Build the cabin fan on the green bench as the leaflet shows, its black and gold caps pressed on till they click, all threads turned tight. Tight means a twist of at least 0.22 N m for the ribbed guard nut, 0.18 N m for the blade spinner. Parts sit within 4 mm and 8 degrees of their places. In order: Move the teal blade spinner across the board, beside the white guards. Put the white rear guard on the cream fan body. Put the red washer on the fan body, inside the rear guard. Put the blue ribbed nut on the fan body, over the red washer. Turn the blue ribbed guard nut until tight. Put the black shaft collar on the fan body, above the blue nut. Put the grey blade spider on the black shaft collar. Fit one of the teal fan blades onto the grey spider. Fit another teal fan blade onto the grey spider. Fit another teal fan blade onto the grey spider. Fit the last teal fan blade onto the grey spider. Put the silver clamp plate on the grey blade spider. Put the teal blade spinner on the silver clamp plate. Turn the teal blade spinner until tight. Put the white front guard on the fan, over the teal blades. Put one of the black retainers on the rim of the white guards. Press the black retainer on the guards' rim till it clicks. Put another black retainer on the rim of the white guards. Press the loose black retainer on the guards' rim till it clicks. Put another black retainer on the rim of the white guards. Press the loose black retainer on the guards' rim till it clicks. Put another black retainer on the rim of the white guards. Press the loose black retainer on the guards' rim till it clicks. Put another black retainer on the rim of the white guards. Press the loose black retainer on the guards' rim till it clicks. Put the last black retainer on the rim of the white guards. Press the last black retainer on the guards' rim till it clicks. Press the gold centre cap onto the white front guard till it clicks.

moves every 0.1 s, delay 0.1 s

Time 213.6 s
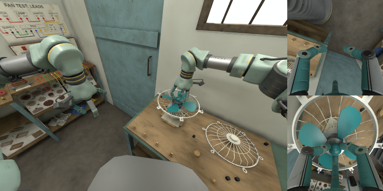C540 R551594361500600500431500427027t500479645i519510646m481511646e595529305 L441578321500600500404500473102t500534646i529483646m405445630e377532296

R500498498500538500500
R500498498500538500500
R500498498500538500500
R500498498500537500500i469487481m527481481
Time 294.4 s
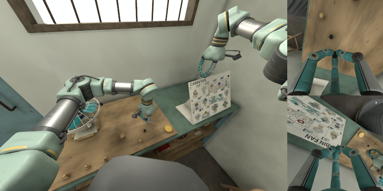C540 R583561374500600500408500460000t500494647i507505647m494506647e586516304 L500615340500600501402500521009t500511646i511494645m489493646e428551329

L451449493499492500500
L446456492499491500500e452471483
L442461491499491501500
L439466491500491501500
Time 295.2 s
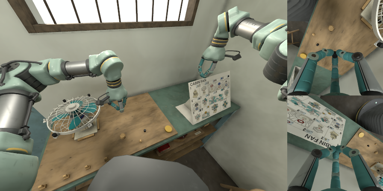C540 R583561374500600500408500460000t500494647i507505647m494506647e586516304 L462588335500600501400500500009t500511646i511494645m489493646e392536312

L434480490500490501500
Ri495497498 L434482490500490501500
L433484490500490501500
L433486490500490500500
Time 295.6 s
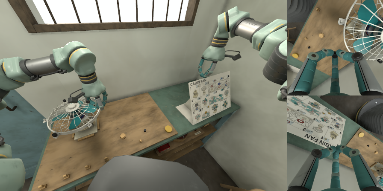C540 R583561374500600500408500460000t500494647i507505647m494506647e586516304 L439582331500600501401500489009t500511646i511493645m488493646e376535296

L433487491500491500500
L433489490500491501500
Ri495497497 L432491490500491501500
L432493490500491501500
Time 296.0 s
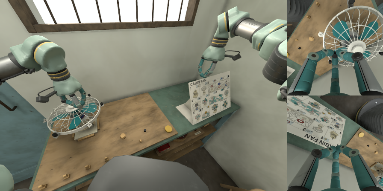C540 R583561374500600500408500460000t500494647i507505647m494506647e587516304 L419579329501600501402501479009t500511646i511493645m488493646e367537283

L432496490500491501500
L433500490499492501500i487507493m516509490
L433506490499492501500
L437516491500493501500
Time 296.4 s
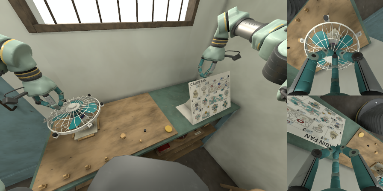C540 R583561374500600500408500460000t500494647i507505647m494506647e587516305 L393578325501600500405501468009t500511646i511493645m489493646e359543266

L443525492500493501500
L458534493500494501500
L473536495500496501500
L488526497500497501500
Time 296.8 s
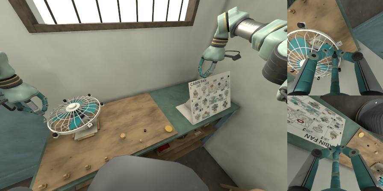C540 R583561374500600500408500460000t500494647i507505647m494506647e587516305 L375587323501600500408501461009t500511646i511494645m489493646e357550257

L496513498
hold
hold
L501498499
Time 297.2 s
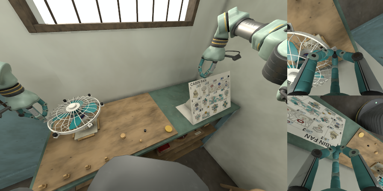C540 R583562374500600500408500460000t500494647i507505647m494506647e587516305 L372592322500600500409500459009t500511646i511494645m489493646e356551256

Rt500503498
hold
hold
L502497499
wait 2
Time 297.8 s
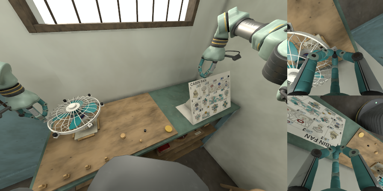C540 R583561374500600500408500460000t500494646i507505647m494505647e587516305 L373592323500600500409500459009t500511646i511494645m489493646e356551256

Rt500504498
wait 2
L502498498
hold
L502499497
L501501497
L501503498
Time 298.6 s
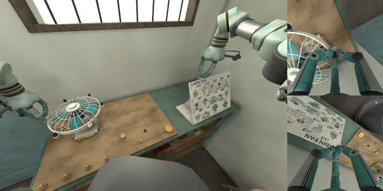C540 R583561374500600500408500460000t500494646i507505647m494505647e587516305 L373592322500600500409500459009t500511646i511494645m489493646e356551255

L501504498
L501504499
L501504499
L501504499
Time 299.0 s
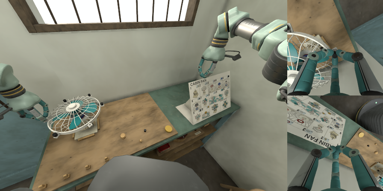C540 R583561374500600500408500460000t500494646i507505647m494505647e587516305 L373594322500600500409500459009t500511646i511494645m489493646e356551255

L501504498
L501503498
hold
Rm505497497
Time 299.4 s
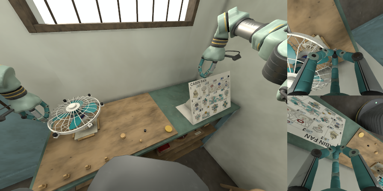C540 R583561374500600500408500460000t500494646i507505647m494505647e587516305 L373596322500600500409500459009t500511646i511494645m489493646e356552255

hold
Lt501490495i486506493m517509490
hold
hold
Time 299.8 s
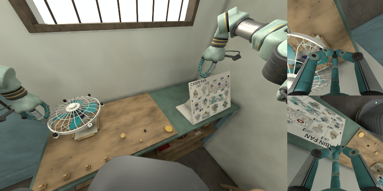C540 R583561374500600500408500460000t500494646i507505647m494505647e587516305 L373596322500600500409500459009t500511646i511494646m489493646e356552255

Lt500492496i489504494m513507492
Lt500497499i496502498m504503498
L501498500t500501500i501500500m499500500
L502498500t500502500i502499500m498499500
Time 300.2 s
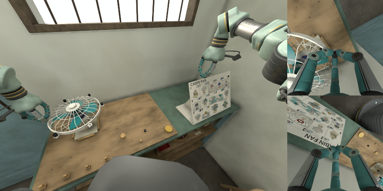C540 R583561374500600500408500460000t500494646i507505647m494505647e587516305 L373596322500600500409500459010t500512646i511493646m488493646e356552255

L502495500t500503500i503498500m498498500
L502492499t500504500i503498500m497498500
L501487499t500506500i504497500m496498500
L501484499
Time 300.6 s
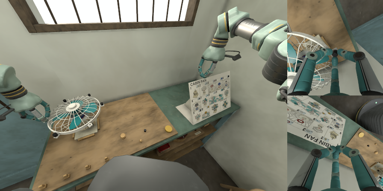C540 R583562374500600500408500460000t500494646i507505647m494505647e587516305 L373594322500600500409500459019t500517646i515491646m485491646e356551255

L501487499
hold
hold
hold
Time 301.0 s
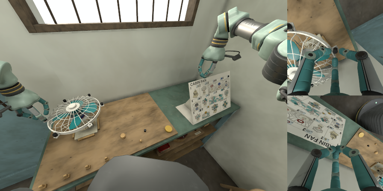C540 R583561374500600500408500460000t500494646i507505647m494505647e587516305 L373591323500600500409500459024t500520646i517490646m483490646e357551256

L500498498t500497501i498502501m502502501
Lt500496500i497502500m503502500
Lt500495500m504502500
Lt500495500i496502500m505503500
Lt500495500i496502500
Lt500495500i496502500m504503500
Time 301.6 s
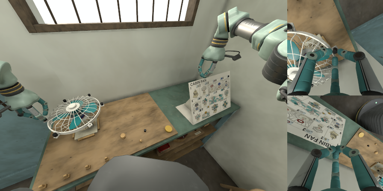C540 R583561374500600500408500460000t500494646i507505647m494505647e587516305 L373591322500600500409500459014t500514647i514492646m487492647e356551256

Lt500495500i496502500m505503500
Lt500495500i496502500m505503500
L501501499t500495500i496502500m505503500
L501505499t500495500i496503500m505503500
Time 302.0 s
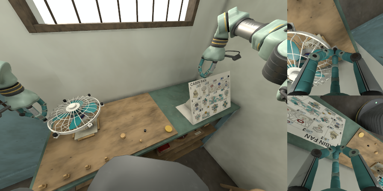C540 R583561374500600500408500460000t500494646i507505647m494505647e587516305 L373591322500600500409500459003t500508647i509494647m492496647e356551256

L501509499i496503500
L501510499t500498499i499501499m503502498
L500510498t500492496i492505495m510506494
Lt500484491i482510487m519511486
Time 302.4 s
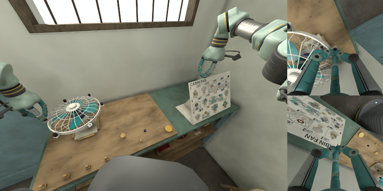C540 R583561374500600500408500460000t500494646i507505647m494505647e586516305 L373593323500600501409500459000t500507648i508496647m493496648e356551256

Rm505498497 Lt500477485i474515479m528516477
Rm505498497 L500508498i473515478
Rm505498498 L500502498
L500497498
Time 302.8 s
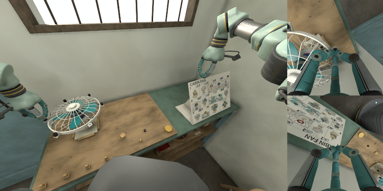C540 R583562375500600500408500460000t500494646i507505647m494506647e586516306 L373593323500600501409500459000t500507647i508496647m493496647e356551256

L500496498
hold
hold
L501496498
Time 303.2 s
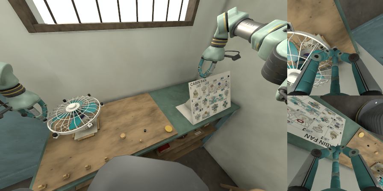C540 R583562374500600500408500460000t500494646i507505647m494506647e586516304 L373593322500600500409500459000t500507647i508495647m493496647e356551255

hold
hold
L501498498
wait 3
L501498499500500500500
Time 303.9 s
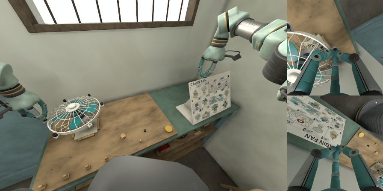C540 R583561374500600500408500460000t500494646i507505647m494506647e587516305 L373593323500600500409500459000t500507647i508495647m493496647e356551255

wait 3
L501497498t500478486i474515479m527516478
L500496498t500490492i485509488m516509487
Lt500512498i506497497m494496497
L501493498t500525500i519489499m480488499
L504480498i521488500m477486500
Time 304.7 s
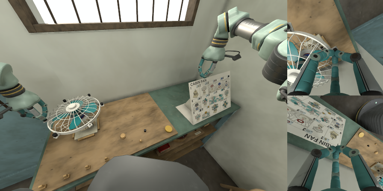C540 R583562374500600500408500460000t500494646i507505647m494506647e587516304 L373592322500600500409500459012t500516645i512493644m489494645e356551255

L510468499i517490502m482490502
L525461501i507496501m492496501
L541462502
L556471503
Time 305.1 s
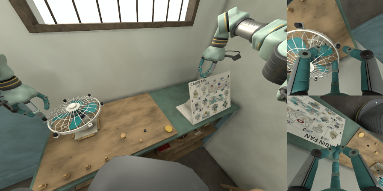C540 R583561374500600500408500460000t500494646i507505647m494506647e587516305 L380581323500600501409500459048t500532647i528484646m472484647e358547260

L565480502
L569490502
L571496502
L571502503e520487543
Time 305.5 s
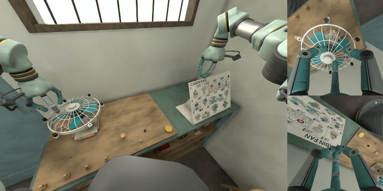C540 R583562374500600500408500460000t500494646i507505647m494506647e586516305 L402577325499600500409499459048t500532647i528484646m472484647e361542272

L572505503e524488546
L572508503500501499500
L572510503500503499500
L571512502500507499500
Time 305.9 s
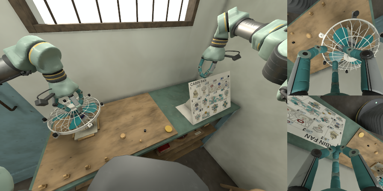C540 R583562374500600500408500460000t500494646i507505647m494506647e586516305 L426579326499600500408499460048t500532647i528484646m472484647e370538288

L571513502500512499500
L570515502500517499500
L570517503500520499500
L569519503500522499500
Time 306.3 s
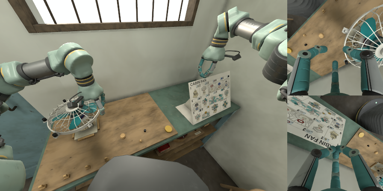C540 R583562374500600500408500460000t500494646i507505647m494506647e586516304 L450585328499600500403499476048t500532647i528484646m472484647e385539306

L568521503501522499500
L567523502501523499500
L566526502500524500500
L564530502500524500500
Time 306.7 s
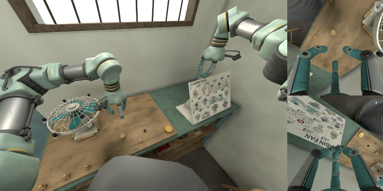C540 R583562374500600500408500460000t500494646i507505647m494506647e586516304 L472593330499600500400499503048t500532647i528484646m472484647e404542320

L562534502500523499500
L557540502501522499500
L551545501501521499500
L541553501501519499500
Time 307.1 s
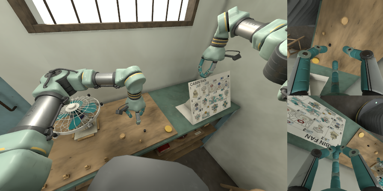C540 R583562374500600500408500460000t500494646i507505647m494506647e586516304 L492606331500600500404500530048t500532647i528484646m472484647e422549328

L530558500500517499500
L517558500500511500500
L508550499
L502532499
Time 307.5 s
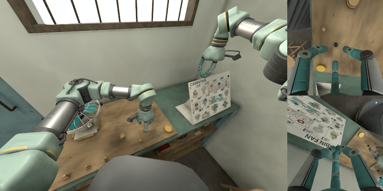C540 R583562374500600500408500460000t500494646i507505647m494506647e586516304 L501626331499600500410500544048t500532647i528484646m472484647e431561329

L500515499
hold
hold
hold
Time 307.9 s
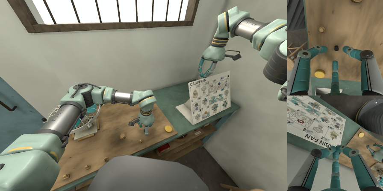C540 R583561374500600500408500460000t500494646i507505647m494506647e586516304 L501630332500600500410500544048t500532647i528484646m472484647e431564329

hold
hold
L498499499
Ri494497497
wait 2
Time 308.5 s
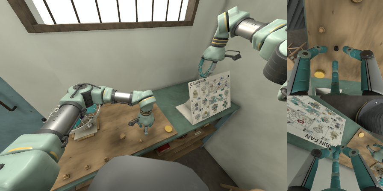C540 R583562374500600500408500460000t500494646i507505647m494506647e586516304 L501630332500600500410500544048t500532647i528484646m472484647e431564329

L498509500t500495500i497502500m504502500
L496517501500501499500t500487500i490506500m511506500
L496522501m511506500
L498519500t500487500i490506500m511506500
L499511500t500494500i489506500m510506500
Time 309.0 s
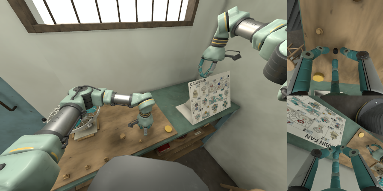C540 R583562374500600500408500460000t500494646i507505647m494506647e586516304 L500636332500600500410500545027t500520647i520489647m481489647e430569328

L500505499500499500500t500494500i496502500m505503500
Li495503500m505503500
L499501498500500500500t500496499i496502498m505503498
Lt500492496i490506495m511506494
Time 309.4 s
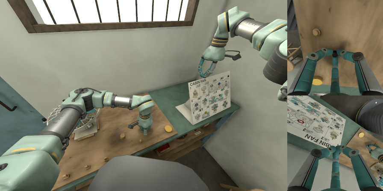C540 R583562374500600500408500460000t500494646i507505647m494506647e586516304 L500637332501600500410500544013t500514647i513492647m487493647e430569328

L499501498500500500500t500487493i485509491m516509490
Lt500489494i487508492m513508492
Li486508492m513508492
Lt500489494i485509491m514508491
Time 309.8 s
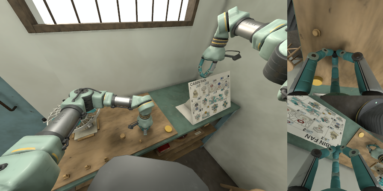C540 R583562374500600500408500460000t500494646i507505647m494506647e586516304 L500638332501600500410500544009t500512646i512493646m489494646e430570328

L499498499
L493488497500498500500
L485476496500496500500
L472464493500491500500
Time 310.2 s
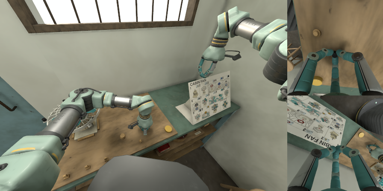C540 R583562374500600500408500460000t500494646i507505647m494506647e586516304 L499636332500600500410500543008t500512646i512493646m490494646e428568327

L461458490500487500500
L453455488500484500500e454472490
L450455488500482500500
L449455488500480500500
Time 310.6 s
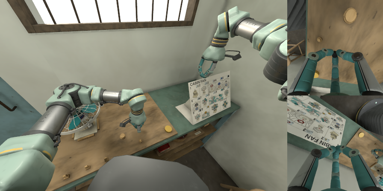C540 R583562374500600500408500460000t500494646i507505647m494506647e586516304 L488624329501600501405500531008t500512646i512493646m490495646e417562326

L449456488499479500500
L449457487499478500500
L449458487499478501500
L448459487500478501500
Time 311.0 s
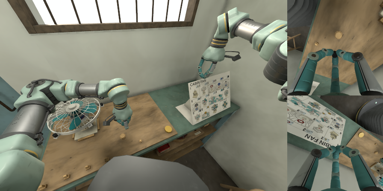C540 R583562374500600500408500460000t500494646i507505647m494506647e587516304 L469608325501600501400501504008t500512646i512493646m490495646e396552316

L447459487500479501500
L446461487500480500500m514507492
L445464486499481500500
L445471486499482500500
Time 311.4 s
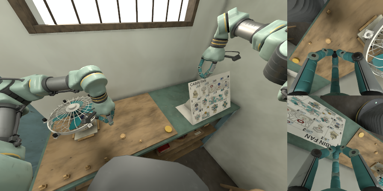C540 R583562374500600500408500460000t500494646i507505647m494506647e587516304 L450595321501600501402501479008t500512646i512493646m490494646e380545303

L448480486499484501500
L460497489500488501500
L474511493500491501500
L488513496
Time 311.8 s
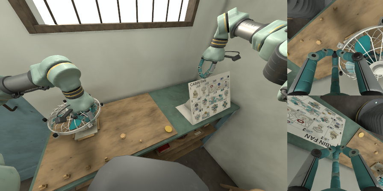C540 R583562374500600500408500460000t500494646i507505647m494506647e587516305 L434590317501600500407501462008t500512646i512493646m490494646e370545289

L496508498
Li485510490m514506492
Ri495497497
hold
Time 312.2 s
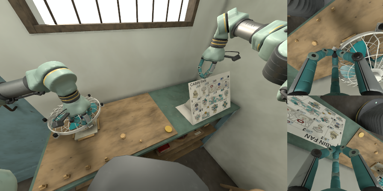C540 R583562374500600500408500460000t500494646i507505647m494506647e587516304 L432593316500600500409500460008t500512646i512494646m490494646e369546288

hold
hold
hold
L502498499
hold
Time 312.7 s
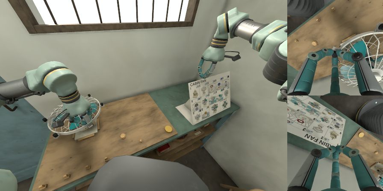C540 R583562374500600500408500460000t500494646i507505647m494506647e587516304 L432593316500600500409500460008t500512646i512494646m490494646e369546288

hold
L501499499
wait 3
L500498500
L500500501
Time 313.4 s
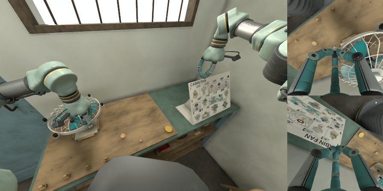C540 R583562374500600500408500460000t500494646i507505647m494506647e587516304 L432593316500600500409500460008t500512646i512494646m490494646e369546288

L500502501
L501505500
L501506499
L501506498
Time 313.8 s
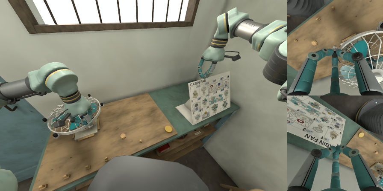C540 R583562374500600500408500460000t500494646i507505647m494506647e587516304 L432595317500600500409500460008t500512646i512494646m490494646e369547288

L501505498t501489494i484509490m513507493
L501504499
hold
hold
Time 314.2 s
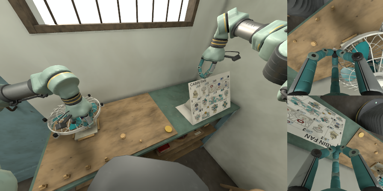C540 R583562374500600500408500460000t500494646i507505647m494506647e587516305 L432597317500600500409500460008t500512646i512494646m490494646e369548288

hold
hold
L500499499500499500500t501492496i488507493m510506494
Lt500497499i496503498m504502498
L501499498t500501500i501500500m499500500
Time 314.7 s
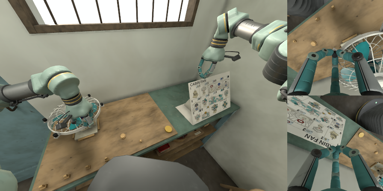C540 R583562374500600500408500460000t500494646i507505647m494506647e587516305 L432597317500600500409500459009t500512646i512493646m489494646e369548288

Lt500502500i502499500m498499500
L502496498t500503500i502498500m497498500
L501493498t500504500i503498500m496498500
L501488498t500505500i504497500m495497500
